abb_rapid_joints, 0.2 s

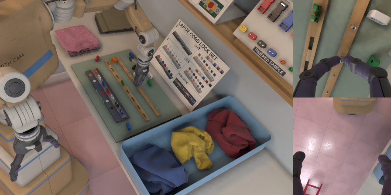R joints 121 11 -102 92 -84 29 79, 388 -130 350, 0 0 -100, 0 100 0, 126, tips 0 -74 146, 0 74 147. L joints 72 82 -110 88 -52 -2 9, 244 573 50, 0 0 -100, -4 100 0, 4, tips 0 10 146, 0 -11 147. Torso joints 559. Base. Camera 812 -316 1153, -33 57 -75, 77 63 14
T_ROB_R: MoveAbsJ [120.7,11.5,-102.1,91.6,-83.6,29.2,78.6], vmax, fine, tool0;
T_ROB_R: g_MoveTo 126.1;
T_ROB_R: Set_thumb [0.0,-74.4,146.1];
T_ROB_R: Set_index [0.0,73.7,146.7];
T_ROB_L: MoveAbsJ [72.3,81.8,-110.1,88.1,-51.5,-1.6,8.8], vmax, fine, tool0;
T_ROB_L: g_MoveTo 4.5;
T_ROB_L: Set_thumb [0.0,10.5,145.9];
T_ROB_L: Set_index [0.0,-10.6,146.6];
Set_torso [559.0];
Set_base [0.0,0.0,0.0];

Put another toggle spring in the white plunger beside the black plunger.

T_ROB_R: MoveAbsJ [120.7,11.6,-102.1,91.6,-83.6,29.2,78.6], vmax, fine, tool0;
T_ROB_L: MoveAbsJ [75.5,85.1,-107.5,97.8,-57.8,-5.5,9.7], vmax, fine, tool0;
T_ROB_L: g_MoveTo 1.6;
T_ROB_L: Set_thumb [0.0,10.0,145.2];
T_ROB_L: Set_index [0.0,-8.0,145.4];
Set_base [0.2,0.0,0.0];
